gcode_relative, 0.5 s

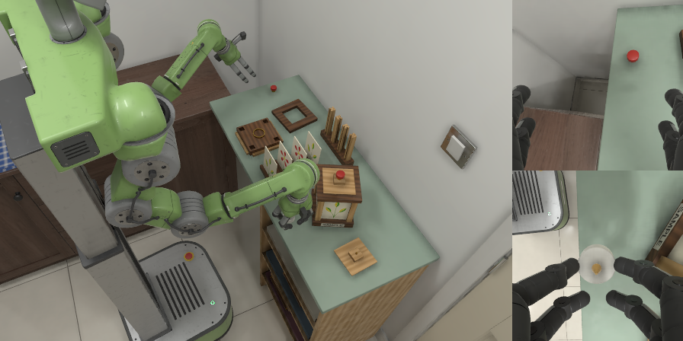R 416 -266 90, 2 8 -100, 100 -8 1, 32, tips 18 -24 146, 18 24 146, -18 16 144, -18 -16 144. L 586 381 169, 53 21 -82, 2 -97 -23, 126, tips 18 74 147, 18 -74 147, -18 -74 147, -18 74 147. Base. Camera 7 -776 1188, 29 53 -80, 87 -49 -1

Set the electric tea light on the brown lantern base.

T1 G91 G1 X18.0 Y67.3 Z43.2 A-0.2 B0.0 C5.8 S17.2
T2 G91 G1 X0.0 Y0.1 Z0.0
